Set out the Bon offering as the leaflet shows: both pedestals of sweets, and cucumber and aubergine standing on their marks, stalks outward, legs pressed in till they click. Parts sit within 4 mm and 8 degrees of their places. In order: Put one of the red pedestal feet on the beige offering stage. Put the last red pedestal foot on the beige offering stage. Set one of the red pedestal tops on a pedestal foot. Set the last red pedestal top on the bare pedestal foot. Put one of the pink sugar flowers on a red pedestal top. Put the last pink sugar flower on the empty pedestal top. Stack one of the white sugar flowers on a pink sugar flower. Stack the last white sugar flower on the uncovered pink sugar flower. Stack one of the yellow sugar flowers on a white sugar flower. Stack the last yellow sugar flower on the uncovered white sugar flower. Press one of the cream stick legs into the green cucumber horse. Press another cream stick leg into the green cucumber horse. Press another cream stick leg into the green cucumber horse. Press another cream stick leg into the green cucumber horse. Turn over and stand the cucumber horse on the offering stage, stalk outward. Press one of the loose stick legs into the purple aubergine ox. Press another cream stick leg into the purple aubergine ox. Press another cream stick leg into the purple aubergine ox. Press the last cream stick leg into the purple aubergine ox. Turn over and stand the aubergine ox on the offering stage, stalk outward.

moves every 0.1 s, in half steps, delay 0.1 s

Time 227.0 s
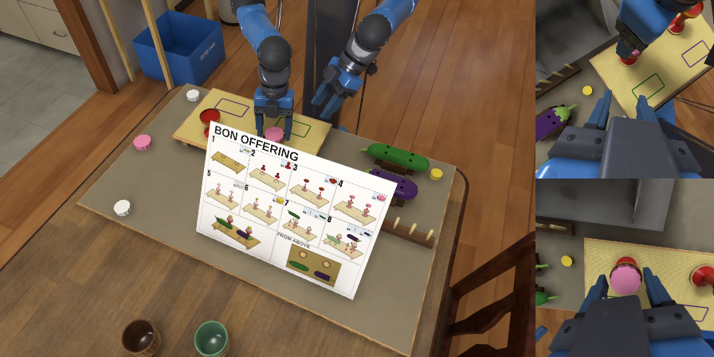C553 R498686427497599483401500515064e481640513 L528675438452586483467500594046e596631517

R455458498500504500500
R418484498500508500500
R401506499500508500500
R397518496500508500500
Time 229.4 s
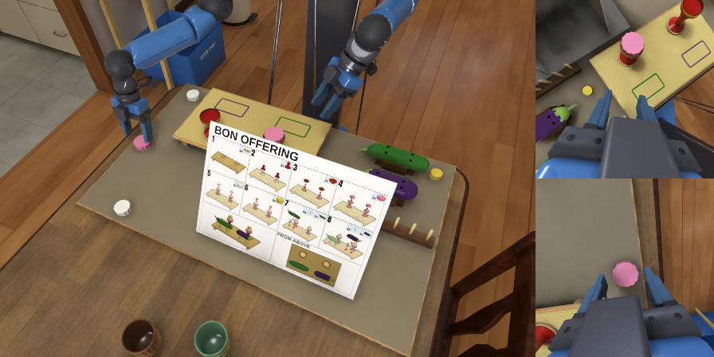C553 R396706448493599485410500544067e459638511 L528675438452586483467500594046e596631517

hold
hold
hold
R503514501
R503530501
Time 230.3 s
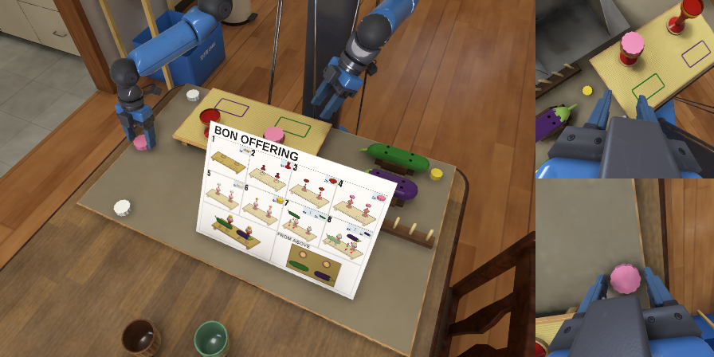C553 R397713449492598484410500544067e459638510 L528675438452586483467500594046e596631517

hold
R500500500500500500480
R500500500
hold
hold
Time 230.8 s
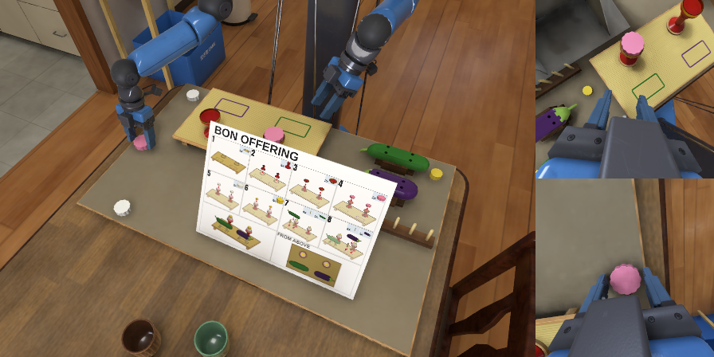C553 R396713449492598484410500544056e459638510 L528675438452586483467500594046e596631517

hold
hold
hold
R500500500500500500496
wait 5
R500474500
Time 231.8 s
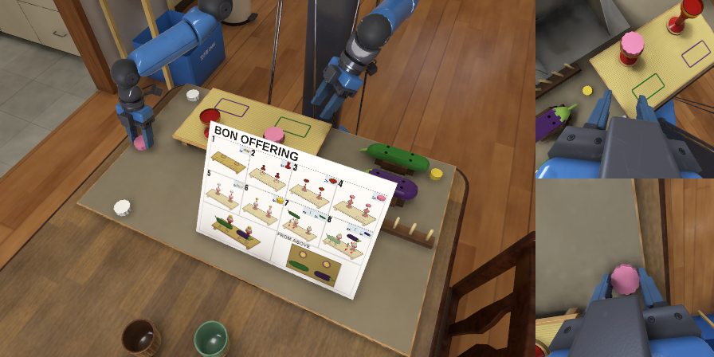C553 R396713449492598484410500544049e459638510 L528675438452586483467500594046e596631517

R503448501
R513428499
R530418499
R551426501
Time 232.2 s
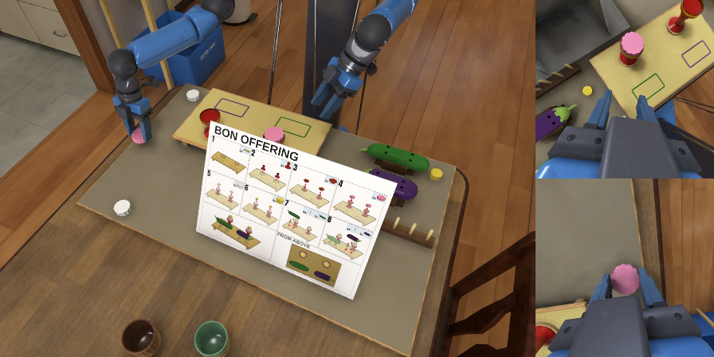C553 R399701448492598484410500544049e462639513 L528675438452586483467500594046e596631517

R572440501499498498500
R585454500
R591464499
R593470498
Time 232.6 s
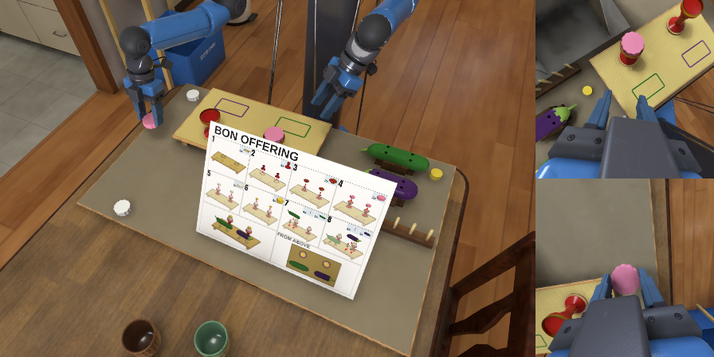C553 R412689449492598484410500544049e469641518 L528675438452586483467500594046e596631517

R593470498
R594470500502498499500
R594470500
R592472501
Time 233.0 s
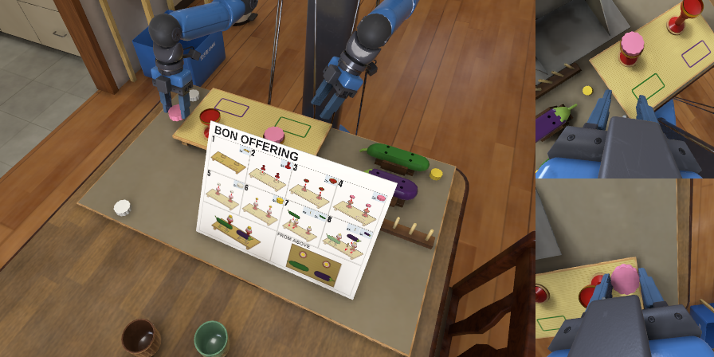C553 R433682448492598484410500543049e477642525 L528675438452586483467500594046e596631517

R587476499
R562498500
R535518501
R515518498
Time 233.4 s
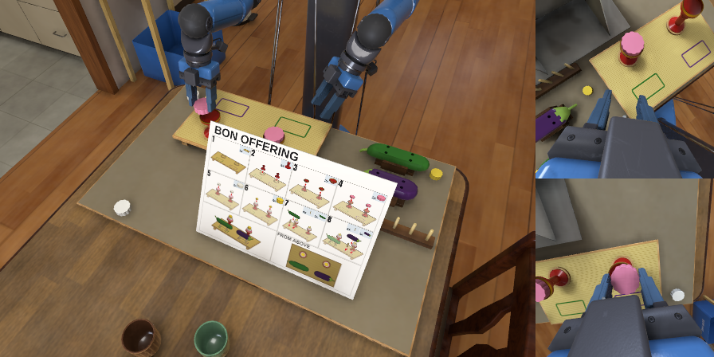C553 R450678448492598484410500543049e479641531 L528675438452586483467500594046e596631517

hold
hold
hold
hold
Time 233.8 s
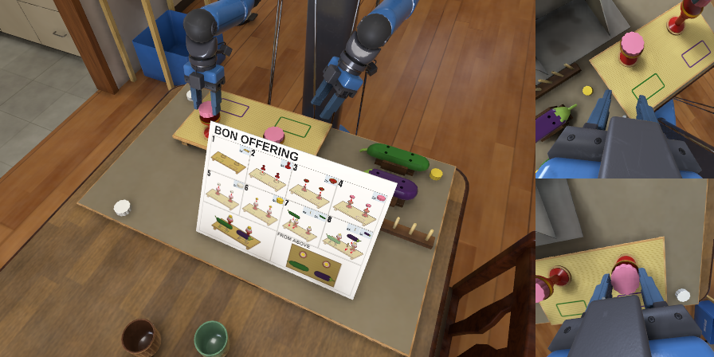C553 R452681448493599484410500543049e479641532 L528675438452586483467500594046e596631517

R501514502
R501528502
R503528501
R503520501
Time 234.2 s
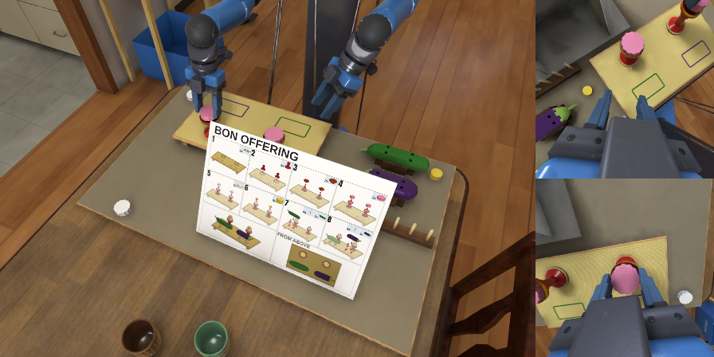C553 R452685448493599485410500543049e479641532 L528675438452586483467500594046e596631517

R501510502
hold
hold
R500502500500500500515
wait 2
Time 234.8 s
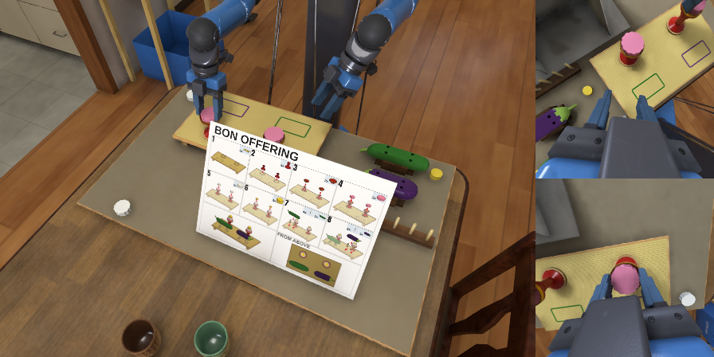C553 R453686448493598484410500543049e480641533 L528675438452586483467500594046e596631517

hold
hold
hold
hold
hold
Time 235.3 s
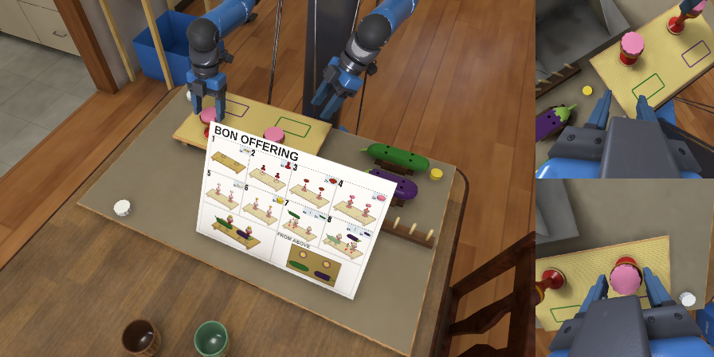C553 R453687448493598484410500543064e480641533 L528675438452586483467500594046e596631517

R500484500
R500468500
R498468501
R498474501
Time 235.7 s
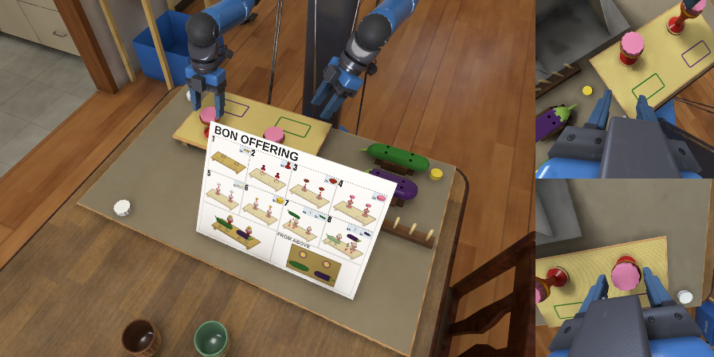C553 R452682448493598484410500543064e479641533 L528675438452586483467500594046e596631517

R500484500
hold
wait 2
R500498500 L500498500
Re499510498 Le499510498
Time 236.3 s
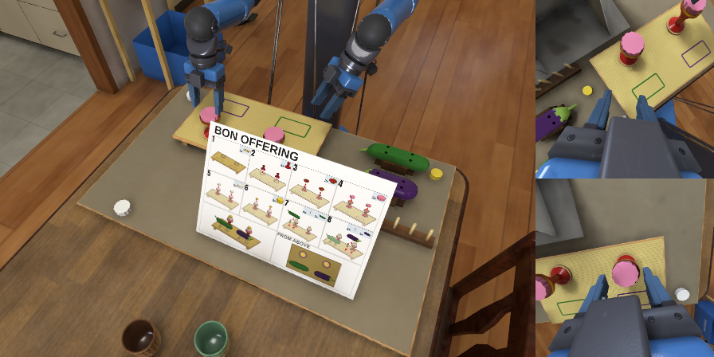C553 R452680449493598484410500543064e479641532 L528675438452586483467500594046e596631517

Re499522494 Le499522498
Re498530492 Le498532497
Re497532490 Le497536495
Re496532489 Le497536495
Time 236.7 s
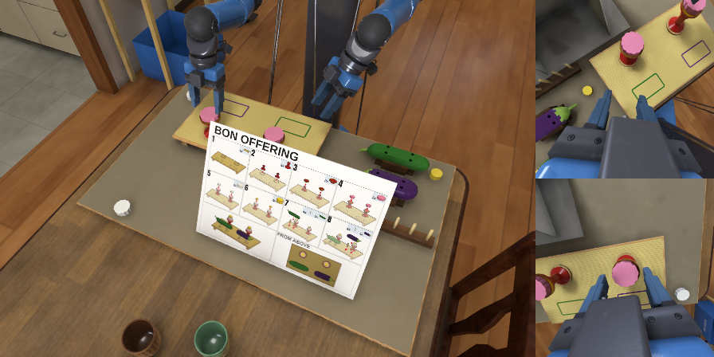C553 R452679449493598484410500543064e479647530 L528674438452586483467500594046e595637516

R500500500e497528490 L500500500e497530495
Re498520492 Le497522495
hold
hold
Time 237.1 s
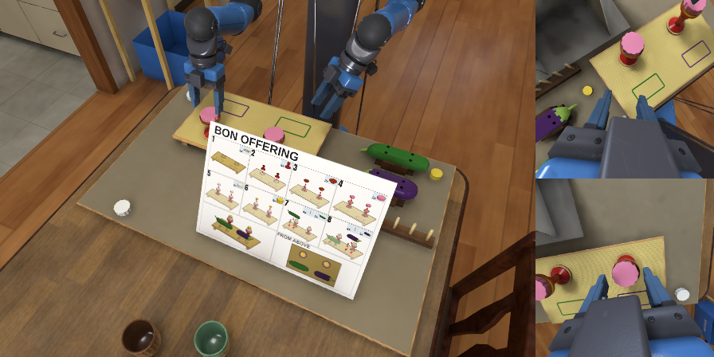C553 R452680449493598484410500543064e478651529 L528674438452586483467500594046e595642516

hold
hold
R482504480498500501494
R460506458494500501500
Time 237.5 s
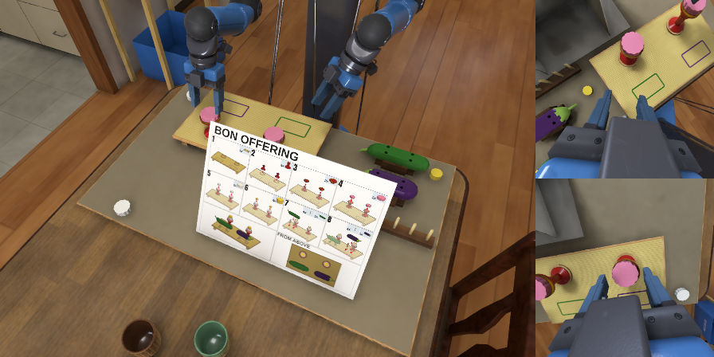C553 R452680448493598484410500543064e478652529 L528674438452586483467500594046e595642516

R441508439490500503500
R429510427490500506500
R425508423490500506500
R425508423490500506500
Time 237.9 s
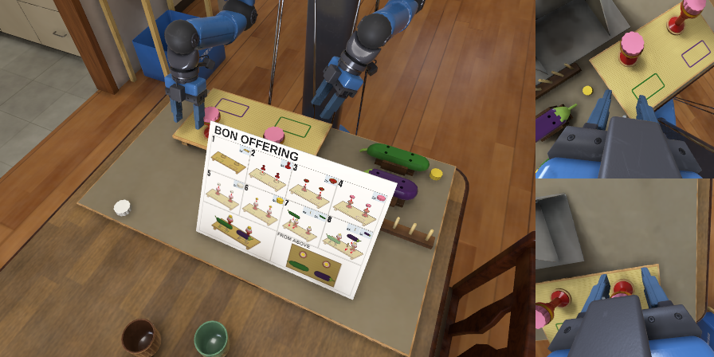C553 R438682434490597478410501543058e474651519 L528675438452586483467500594046e595642516

R426508422490500506500
R426508422488500507500
R425508423488502507500
R425508423490502506500
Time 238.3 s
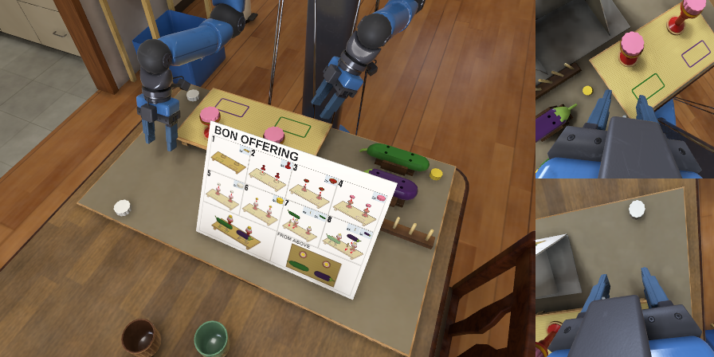C553 R422684417486594470410500543058e466648505 L528674438452586483467500594046e595642516

R424508421490500506500
R426510422487500505500
R427518424487500505500
R433530430488500507500
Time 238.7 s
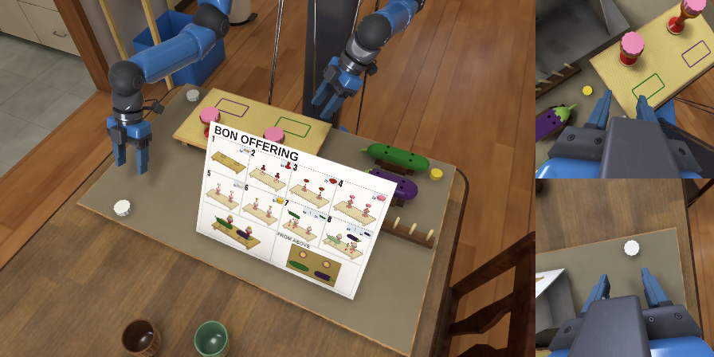C553 R405687400483591463410501543058e457641492 L528675438452586483467500594046e595642516

R446552445490500506500
R464572461490502506500
R481570479
R494554494495500503500
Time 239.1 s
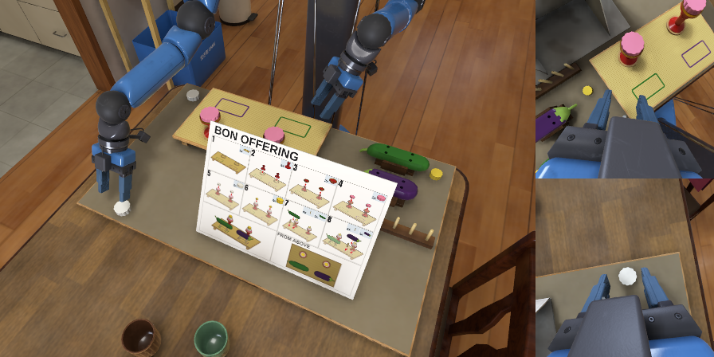C553 R394701388479588456410500544058e448632480 L528675438452586483467500594046e595642516

R500528500
hold
hold
hold
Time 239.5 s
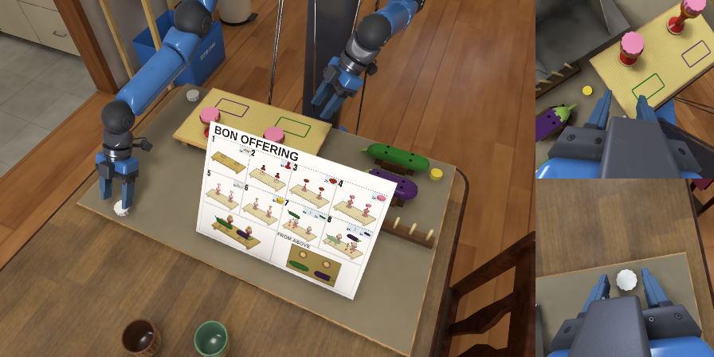C553 R394705388478587455410500544058e448632480 L528675438452586483467500594046e595642516

hold
R504518503
R505536504
R502538503
R501530502
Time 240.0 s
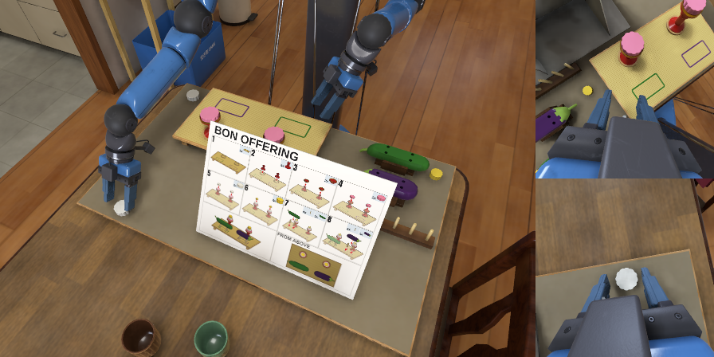C553 R395710389478587455410500544058e447631479 L528675438452586483467500594046e595642516

R500518500
hold
R500498500
R501498502500500500480
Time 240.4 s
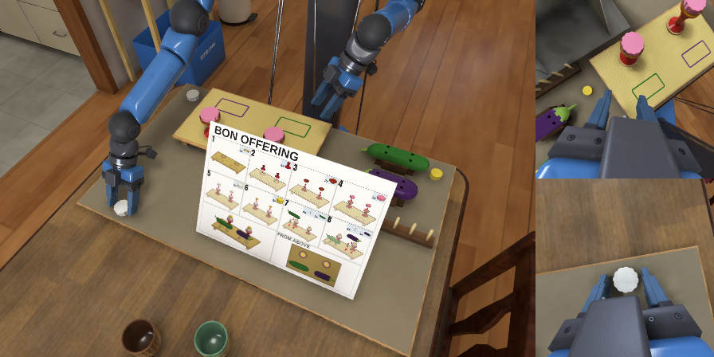C553 R395713389478587455410500544058e446629477 L528675438452586483467500594046e595642516

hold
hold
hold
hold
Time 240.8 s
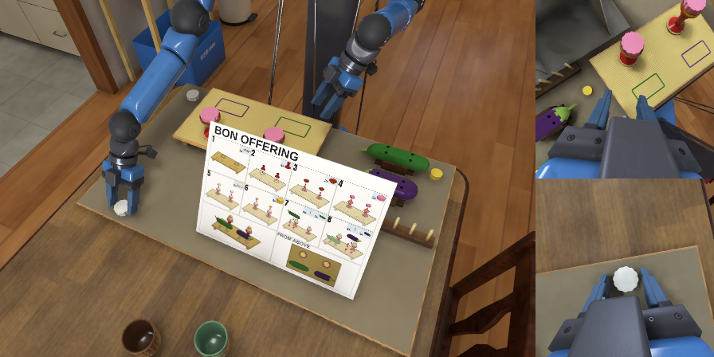C553 R395713389478587455410500544050e446630478 L528675438452586483467500594046e595642516

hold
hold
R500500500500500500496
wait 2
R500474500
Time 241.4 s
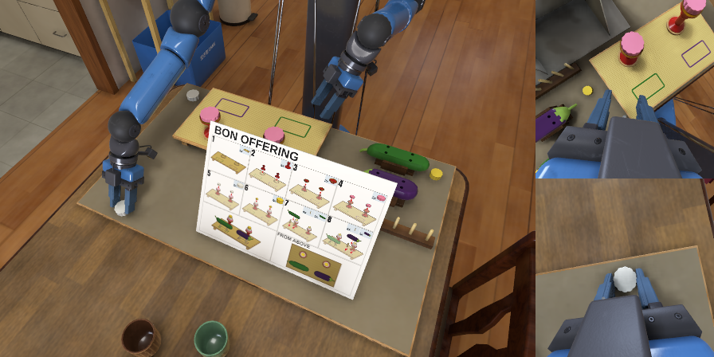C553 R395713389478587455410500544040e446630477 L528675438452586483467500594046e595642516

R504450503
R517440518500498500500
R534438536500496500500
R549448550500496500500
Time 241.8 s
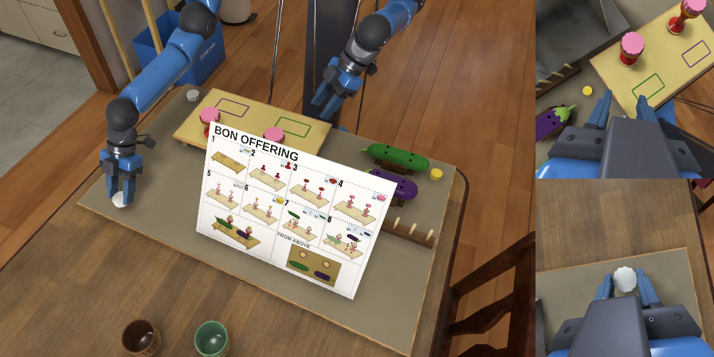C553 R397702392479587455410500543041e450635483 L528675438452586483467500594046e595642516

R561460560500494500500
R567468566500494500500
R568470567500494500500
R566470568501492497500
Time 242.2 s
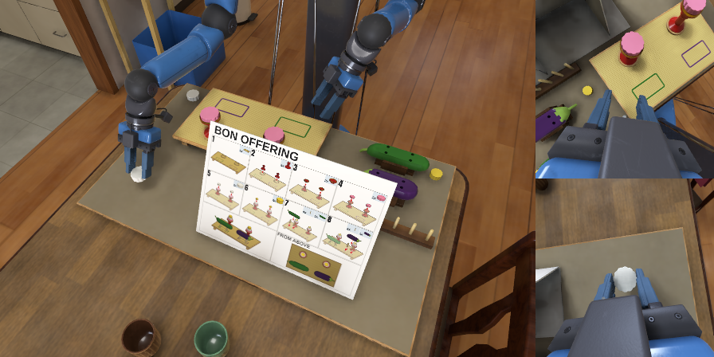C553 R412692407480586454408500539040e464647503 L528675438452586483467500594046e595642516

R565470567501492497500
R567470566500494500500
R567470566500494500500
R566468568502494499500
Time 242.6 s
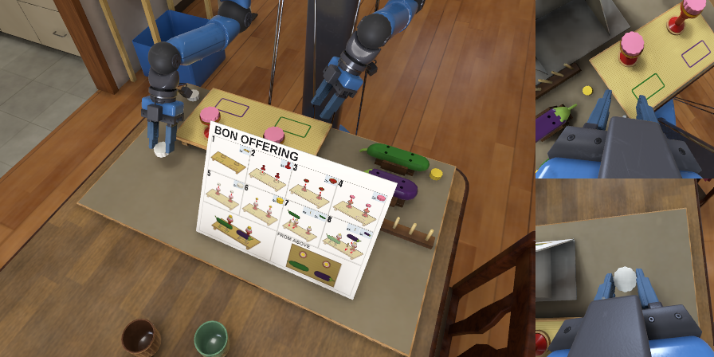C553 R427685422483586453406500534040e473651519 L528675438452586483467500594046e595642516

R568468567502494499500
R567470566500492500500
R567470566500492500500
R565470567499494498500
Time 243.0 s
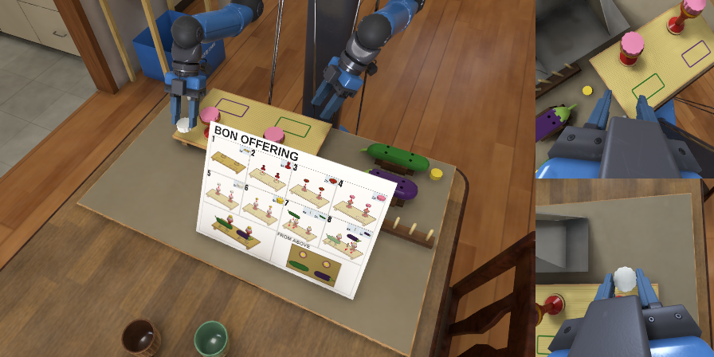C553 R440679435485586452404500530040e479651531 L528675438452586483467500594046e595642516

R564472565501494497500
R548492549502494499500
R527516528500496500500
R513520511
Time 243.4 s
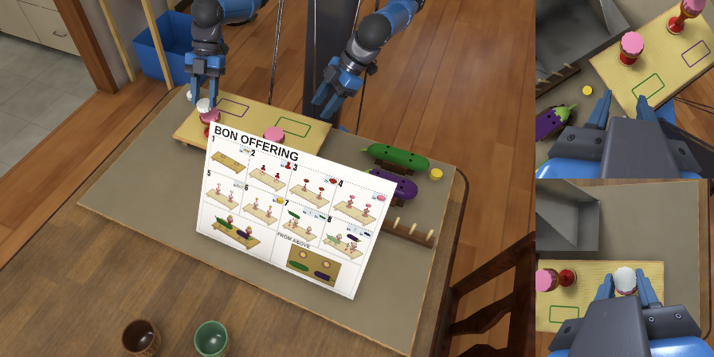C553 R451675447487587452403500526040e484650545 L529674438452586483467500594046e595642516

hold
hold
R501500502
R501500502
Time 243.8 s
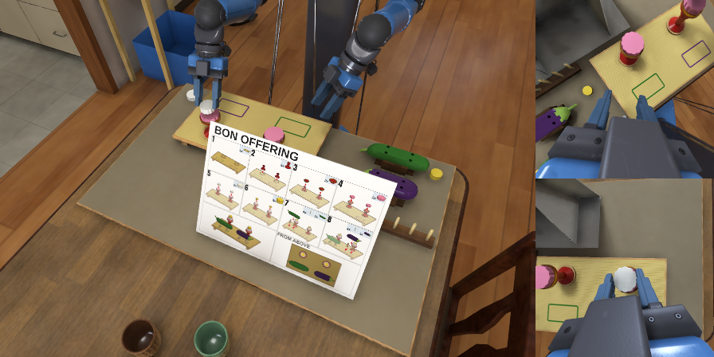C553 R452677448488587451403500525040e485649549 L528675438452586483467500594046e595642516

hold
hold
R501510502
R500522504
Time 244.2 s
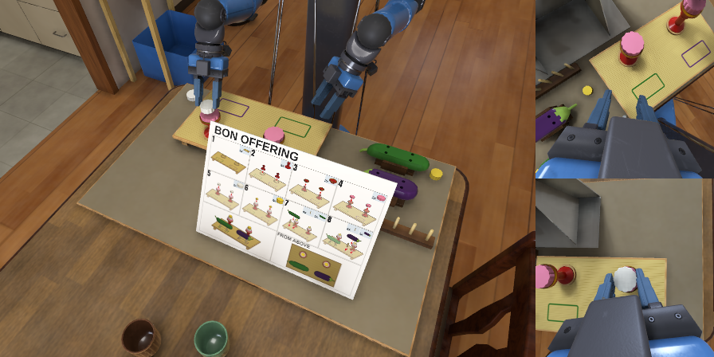C553 R452678448488586451403500525040e485649549 L528675438452586483467500594046e595642516

R500524504
R499518503
hold
hold
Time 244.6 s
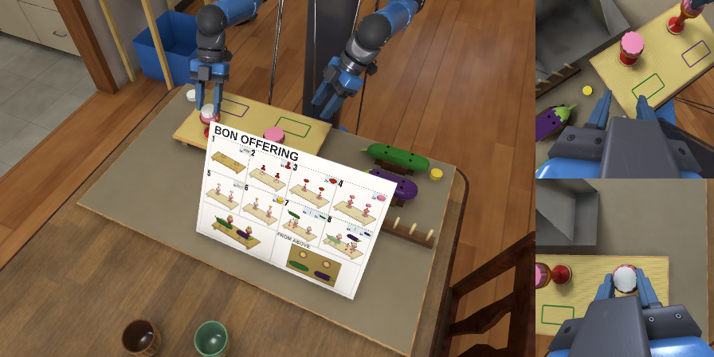C553 R453682449488586451403500525040e486648551 L528674438452586483467500594046e595642516

hold
R500502500502498499515
hold
hold
hold
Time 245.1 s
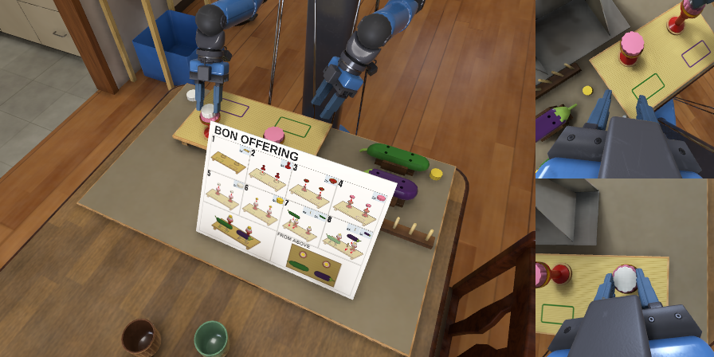C553 R452682449488587451403501525040e486648550 L528675438452586483467500594046e595642516

hold
R500500500
hold
hold
R500472500
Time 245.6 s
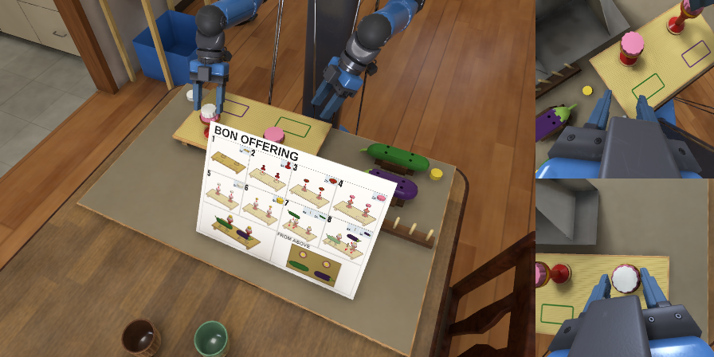C553 R453682449488587452403501525055e486648550 L528675438452586483467500594046e595642516

R493446504500502500500
R464448518503508501500
R434464530506512499500
R417492540508516498500
